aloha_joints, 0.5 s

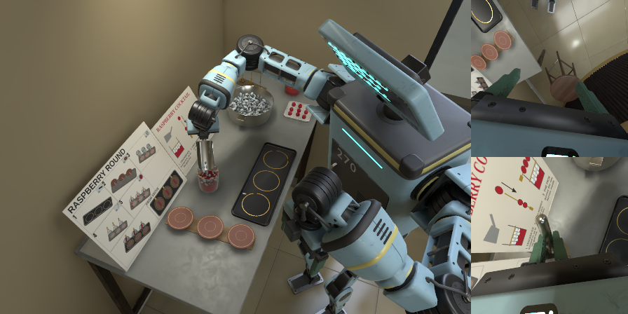R joints 123 59 -120 101 -96 100 147, 426 -454 1046, -16 -45 -88, -95 32 1, 15. L joints 115 35 -70 95 104 -116 65, 440 180 1248, 0 0 -100, 1 100 0, 110. Torso joints 499. Base. Camera 748 464 1970, -30 -61 -74, -90 44 1
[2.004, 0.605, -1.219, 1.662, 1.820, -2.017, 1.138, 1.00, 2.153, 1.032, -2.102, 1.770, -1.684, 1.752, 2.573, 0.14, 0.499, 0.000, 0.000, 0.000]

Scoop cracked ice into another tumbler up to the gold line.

[2.004, 0.606, -1.219, 1.661, 1.820, -2.017, 1.137, 1.00, 2.167, 1.207, -2.038, 1.772, -1.619, 1.632, 2.427, 0.00, 0.499, 0.000, 0.000, 0.000]
